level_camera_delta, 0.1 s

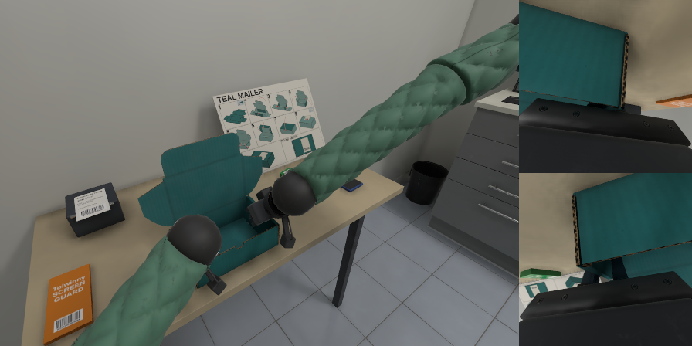R -15 463 513, -37 76 53, -83 -2 -55, 20. L -183 477 396, -34 79 52, -83 0 -55, 9. Base. Camera 504, -1 54 84, 100 2 0

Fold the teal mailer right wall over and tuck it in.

R502502503501501498491 L500501500502500501491 B500500500
